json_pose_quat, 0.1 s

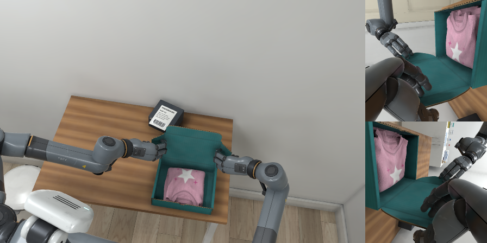R 605 -322 180, 76 30 -57, -37 93 0, 34, tips 17 22 124, 26 72 125, 6 72 125, -15 72 121. L 575 -50 179, 81 -11 -58, 13 99 0, 34, tips 17 -22 123, 26 -72 124, 6 -72 124, -15 -72 121. Base. Camera -112 -246 1323, 58 9 -81, 25 -97 8
{"right": {"position": [0.605, -0.322, 0.180], "rotation": [0.456, -0.168, 0.870, 0.085], "gripper": 0.034, "thumb": [0.017, 0.022, 0.124], "index": [0.026, 0.072, 0.125], "middle": [0.006, 0.072, 0.125], "ring": [-0.015, 0.072, 0.121]}, "left": {"position": [0.575, -0.050, 0.179], "rotation": [0.457, 0.057, 0.887, -0.032], "gripper": 0.034, "thumb": [0.017, -0.022, 0.123], "index": [0.026, -0.072, 0.124], "middle": [0.006, -0.072, 0.124], "ring": [-0.015, -0.072, 0.121]}, "base": [0.000, 0.000, 0.000]}

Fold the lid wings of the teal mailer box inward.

{"right": {"position": [0.606, -0.316, 0.180], "thumb": [0.017, 0.021, 0.124], "middle": [0.006, 0.071, 0.124]}, "left": {"position": [0.578, -0.058, 0.179], "rotation": [0.457, 0.060, 0.887, -0.032], "gripper": 0.033, "thumb": [0.017, -0.021, 0.123], "index": [0.026, -0.071, 0.124], "middle": [0.006, -0.072, 0.125]}}
